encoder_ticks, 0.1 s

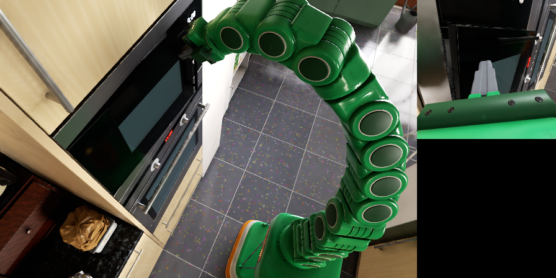R joints -18 0 13 12 -38 27 -105, 621 -168 1491, 71 -12 -69, -70 -22 -68, 0. Camera 351 282 1951, 19 -46 -87, -91 -42 2
1842,2048,2198,2184,1615,2355,855,0

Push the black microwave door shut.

1840,2059,2197,2175,1618,2353,855,0
